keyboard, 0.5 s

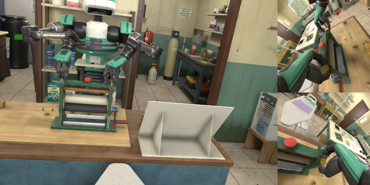R -351 351 1210, -1 100 -1, -18 -1 -98, 27, tips 14 25 124, 24 68 125, 6 67 125, -9 41 58, -22 41 52. L -104 351 1238, 1 100 0, 85 0 53, 27, tips 17 -26 125, 24 -67 124, 7 -68 125, -10 -41 57, -22 -40 52. Base. Camera 630, 4 31 95, 99 -12 0

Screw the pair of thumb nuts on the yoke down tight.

R> a1 f1 w1 i1 q55 j1 z3 thumb 0 3 0 index 0 -1 0 middle 0 -1 0 ring -1 -1 8 little 0 -2 6 L> r1 q55 z4 thumb -1 -2 0 index 0 0 1 middle 0 1 1 ring 0 1 8 little 1 1 7
